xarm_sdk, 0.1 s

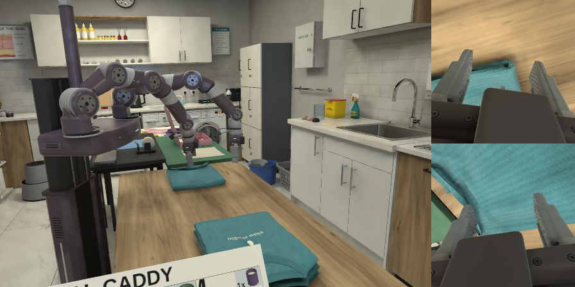R 339 296 928, 0 39 -92, 0 -92 -39, 75. L 563 301 924, 0 -14 -99, -1 -99 14, 75. Base. Camera 665 -1161 1346, -13 97 -22, 99 13 -4
right.set_servo_cartesian([339.1, 296.4, 927.7, -157.3, 0.1, 0.1])
right.set_gripper_position(675)
left.set_servo_cartesian([563.3, 300.9, 924.3, 171.9, -0.1, -0.5])
left.set_gripper_position(676)
base.move(0.0, 0.0, 0.0)

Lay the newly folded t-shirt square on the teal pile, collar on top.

right.set_servo_cartesian([338.1, 291.5, 927.5, -156.9, 0.3, 1.1])
left.set_servo_cartesian([561.3, 298.4, 925.0, 173.4, 0.0, 0.5])
